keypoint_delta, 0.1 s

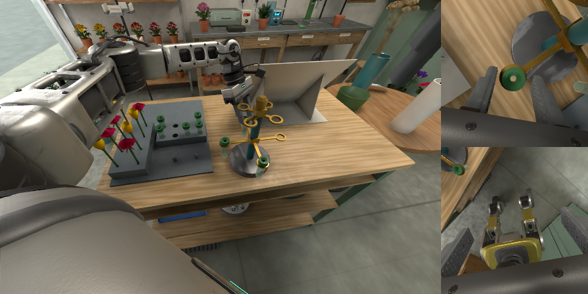R 227 61 122, 0 100 0, 87 0 -50, 110. L 90 346 460, 33 91 -25, -61 0 -79, 43. Base. Head 30 48. Camera 484, 0 74 67, 100 0 0

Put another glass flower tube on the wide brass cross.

R500500500 L482473510496502504497502503 B500500500
